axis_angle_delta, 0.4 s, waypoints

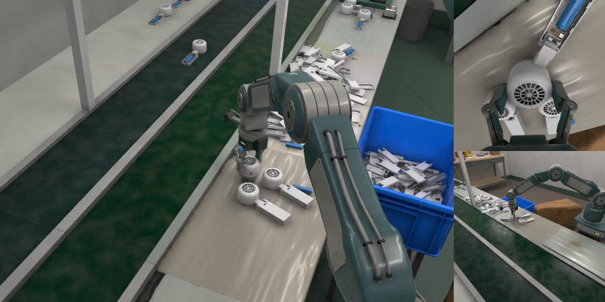R 399 -524 45, 0 0 -100, -46 -89 0, 51. Base. Camera 102 444 868, 28 -74 -61, -93 -38 4

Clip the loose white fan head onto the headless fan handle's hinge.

position: -0.3 -0.4 -0.2; gripper: 4.2
base: 0.0 0.0 0.0
